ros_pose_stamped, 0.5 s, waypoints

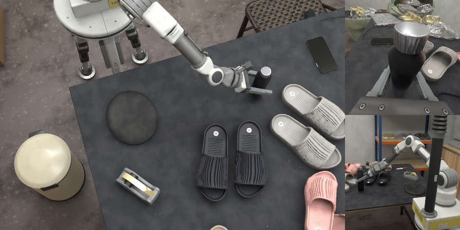R 567 480 108, 17 83 -52, 98 -20 0, 50. Camera 1076 -34 1529, -33 11 -94, 31 95 0
pose: {position: {x: 0.5673, y: 0.4803, z: 0.1077}, orientation: {x: -0.677, y: -0.552, z: -0.379, w: 0.306}}
gripper: {position: 0.0504}

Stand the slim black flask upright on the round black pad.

pose: {position: {x: 0.5565, y: 0.3944, z: 0.1471}, orientation: {x: -0.695, y: -0.530, z: -0.386, w: 0.296}}
gripper: {position: 0.0406}
